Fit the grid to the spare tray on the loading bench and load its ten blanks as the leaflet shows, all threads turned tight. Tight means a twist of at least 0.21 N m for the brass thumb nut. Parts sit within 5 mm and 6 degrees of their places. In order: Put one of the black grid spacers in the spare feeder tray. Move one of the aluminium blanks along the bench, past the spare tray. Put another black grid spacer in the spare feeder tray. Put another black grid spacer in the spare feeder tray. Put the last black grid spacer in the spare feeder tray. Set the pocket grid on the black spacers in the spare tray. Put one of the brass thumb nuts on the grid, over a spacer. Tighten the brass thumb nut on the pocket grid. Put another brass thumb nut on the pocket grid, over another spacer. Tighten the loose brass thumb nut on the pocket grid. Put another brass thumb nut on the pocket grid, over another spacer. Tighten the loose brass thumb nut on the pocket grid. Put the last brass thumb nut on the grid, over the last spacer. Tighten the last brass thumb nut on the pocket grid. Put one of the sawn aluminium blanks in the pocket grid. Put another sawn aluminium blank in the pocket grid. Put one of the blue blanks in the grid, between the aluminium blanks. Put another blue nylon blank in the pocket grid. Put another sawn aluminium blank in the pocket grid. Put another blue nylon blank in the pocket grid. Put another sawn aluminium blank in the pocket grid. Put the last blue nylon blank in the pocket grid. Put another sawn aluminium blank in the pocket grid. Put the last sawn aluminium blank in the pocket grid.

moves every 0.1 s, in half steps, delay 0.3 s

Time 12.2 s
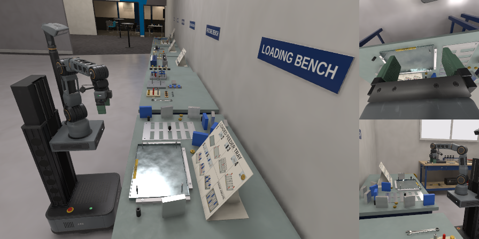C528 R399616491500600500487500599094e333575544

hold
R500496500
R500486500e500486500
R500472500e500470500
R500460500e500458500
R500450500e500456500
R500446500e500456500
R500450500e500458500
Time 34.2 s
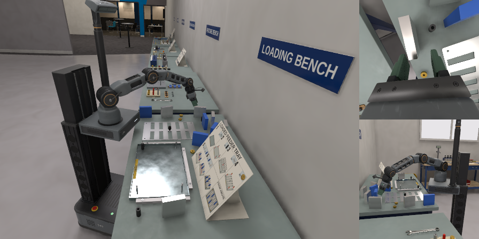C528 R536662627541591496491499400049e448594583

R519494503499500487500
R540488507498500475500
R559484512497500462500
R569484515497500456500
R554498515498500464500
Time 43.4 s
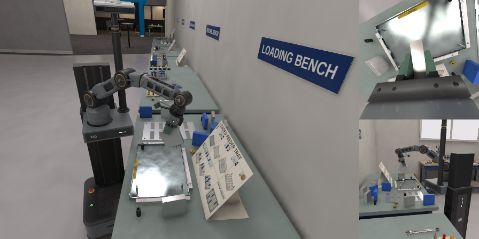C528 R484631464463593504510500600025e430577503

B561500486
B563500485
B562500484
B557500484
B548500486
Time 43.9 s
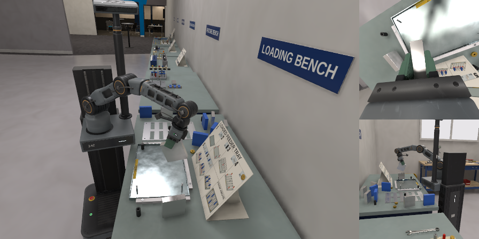C528 R489631433463593506515500599025e437577476

B537500490
B525501494
B512501497
hold
hold
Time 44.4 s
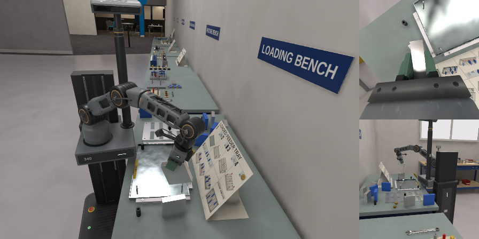C528 R493631401463593508520500598025e442577446

hold
hold
hold
hold
hold
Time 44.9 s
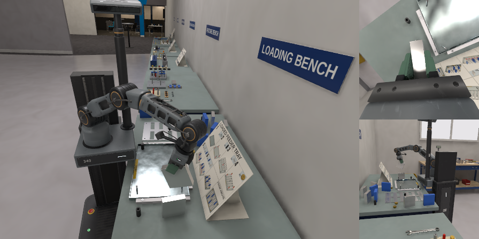C528 R493631398463593508520500598025e443577443

hold
R496498495501518502500 B500500500
R493502488502540504500
R486506478505564507500
R484508472506582508500
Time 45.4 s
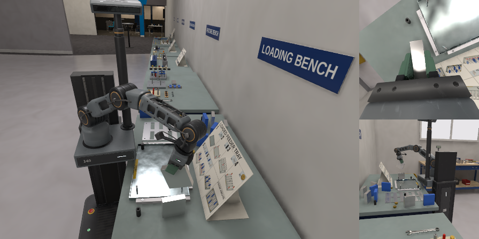C528 R493631397464593508521500598025e443577443

R483510470508592510500
R485510469510598509500
R486510467511598506500
R488508466512598504500
R490508465513598501500
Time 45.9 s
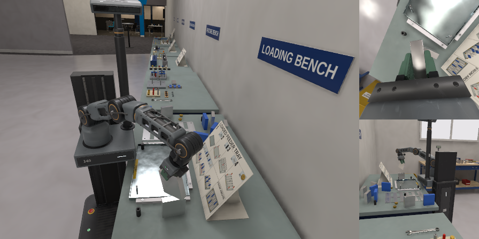C528 R490634392470589533573499568025e443588433

R491508463513600499500
R490508461512600497500
R489508459511598495500
R489512457510598494500
R490520454510598492500
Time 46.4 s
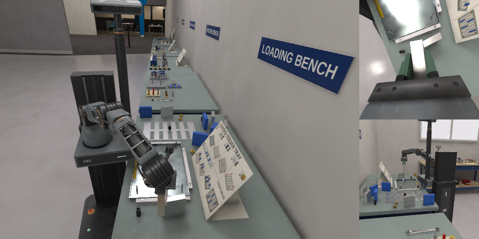C528 R487638382516582555597498475025e429585423

R487536453506598489500
R485556454504594490500
R485578465503574492500
R488592477502548495500
R493582488500526500500
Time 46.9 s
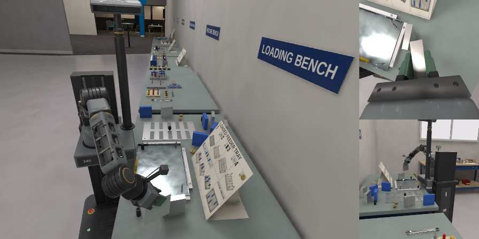C528 R485644371559574531549498413025e419573424

R497558497
R499526503
hold
R496498502
hold
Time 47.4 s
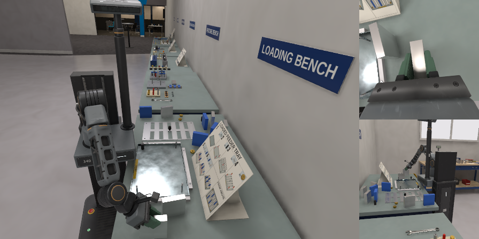C528 R483664365570571506510498401025e419576422

R498498501
R498508501
R498520501501500497500
R498526501
R498524501
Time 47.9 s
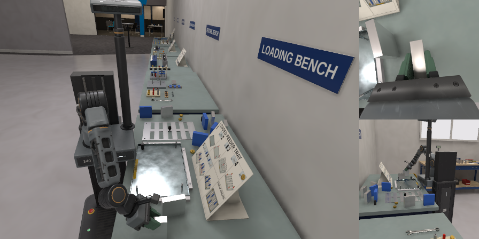C528 R483666365570571506510498401025e419577421

R499512503
hold
R498496501
hold
R498500501500500500513
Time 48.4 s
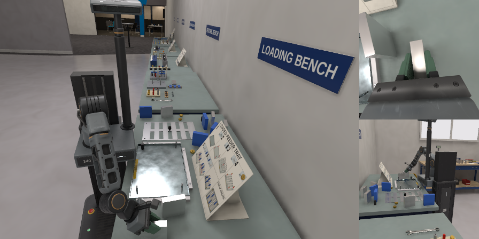C528 R483672365571570506510499401025e420581419

hold
hold
hold
hold
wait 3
R500496500
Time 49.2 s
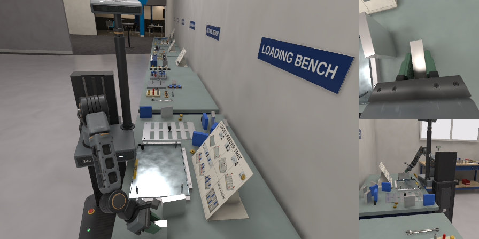C528 R483672365571571506510498401025e420581419

R500476500
R498452501500500500506
R486424502500494500500
R467412505500488500500
R430434509499476503500
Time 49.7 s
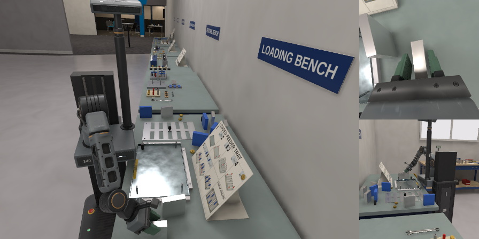C528 R483668365571570506510498401042e419578421

R398470514500464504500
R381496515500456504500
R377506516500456504500
R383508516500458504500
R393508514499462503500
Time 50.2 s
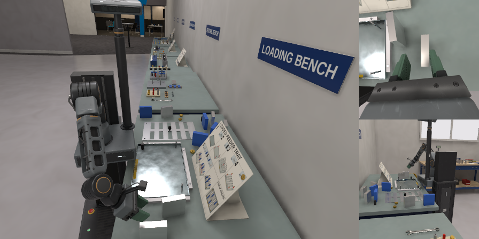C528 R470654368568572517526498403044e411569424

R416506511499470503500
R441504509501478502500
R469502504501488502500
hold
R500502500
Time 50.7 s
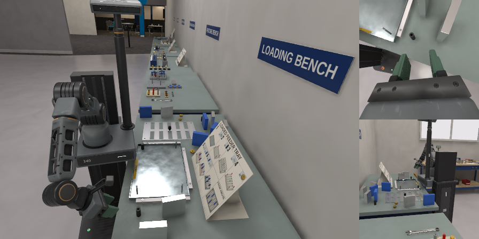C528 R441655371556574537557498418044e401569421

hold
hold
hold
B499500502
B496500509
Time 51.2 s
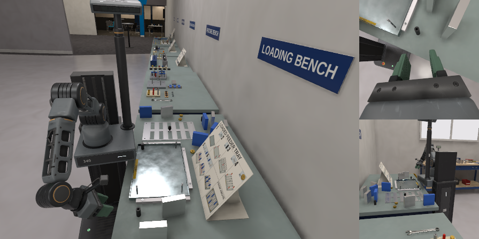C528 R437655372554574540561498421044e399570420

B490500519
B485500529
B480499538
R501500502 B476499547
B471499554
R501498502500498500500 B467498561
